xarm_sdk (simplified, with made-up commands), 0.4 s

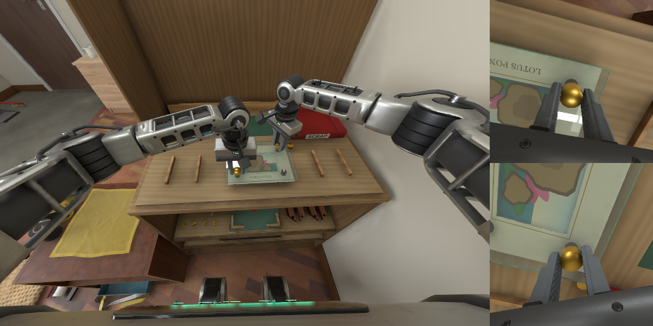R 544 -135 850, 0 0 -100, 85 53 0, 25. L 431 17 851, 0 0 -100, -4 100 0, 25. Base. Camera 116 -1 1273, 63 -1 -78, -2 -100 0
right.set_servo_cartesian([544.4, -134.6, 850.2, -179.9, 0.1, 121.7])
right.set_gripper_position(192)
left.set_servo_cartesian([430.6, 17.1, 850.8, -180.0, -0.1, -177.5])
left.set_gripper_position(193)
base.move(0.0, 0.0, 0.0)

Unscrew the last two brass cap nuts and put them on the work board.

right.set_servo_cartesian([544.5, -134.6, 850.0, -179.9, 0.0, 177.9])
right.set_gripper_position(145)
left.set_servo_cartesian([430.6, 17.1, 850.8, -180.0, -0.1, -121.3])
left.set_gripper_position(146)
